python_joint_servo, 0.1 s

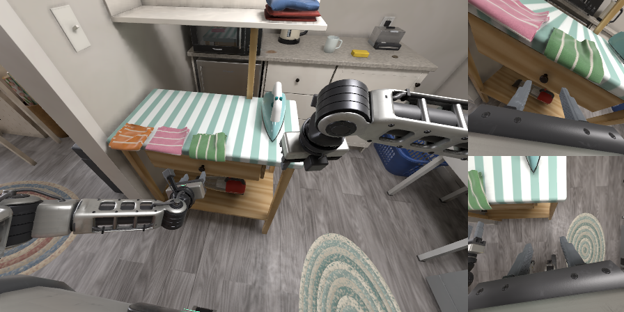R joints 82 37 -86 122 67 -90 73, 407 -102 1018, 30 0 -95, 18 -98 5, 54. L joints 33 46 -87 103 -30 -64 -60, 462 211 818, 88 8 -47, 19 -96 19, 57. Torso joints 485. Base. Head 9 49. Camera 117 12 1355, 65 10 -75, 15 -99 0
right.servo_j([1.432, 0.654, -1.502, 2.132, 1.163, -1.579, 1.273])
right.gripper.move(0.054)
left.servo_j([0.581, 0.807, -1.525, 1.791, -0.530, -1.118, -1.053])
left.gripper.move(0.057)
torso.move(0.485)
base.move(0.000, 0.000, 0.000)
head.move(0.151, 0.850)

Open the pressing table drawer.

left.servo_j([0.592, 0.792, -1.567, 1.699, -0.622, -1.041, -1.081])
left.gripper.move(0.060)
